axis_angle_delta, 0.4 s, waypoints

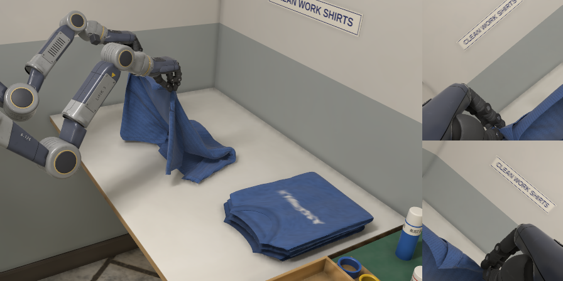R 701 -76 1111, 44 8 -89, 88 16 45, 0, tips 15 40 125, 24 50 126, 6 51 125, -10 43 56, -22 42 51. L 697 160 1111, 45 -6 -89, -88 12 -45, 0, tips 14 -39 125, 25 -48 125, 6 -50 126, -10 -43 56, -22 -42 51. Base. Camera 15 -1300 1692, 50 73 -47, 84 -54 7

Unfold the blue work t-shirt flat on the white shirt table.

right position: -1.0 0.1 6.0; rotation: 0.29 -0.96 0.00 0.4; thumb: 0.6 4.1 -2.3; index: -0.6 -1.9 -1.0; middle: -0.2 -1.8 -1.2; ring: 0.0 0.0 0.0; little: 0.0 0.0 0.1
left position: -1.0 0.0 6.1; rotation: 0.28 -0.96 0.00 0.4; thumb: 0.6 -4.0 -2.3; index: -0.8 1.9 -1.0; middle: -0.3 2.0 -1.3; ring: 0.0 0.0 0.0; little: 0.0 0.0 0.0
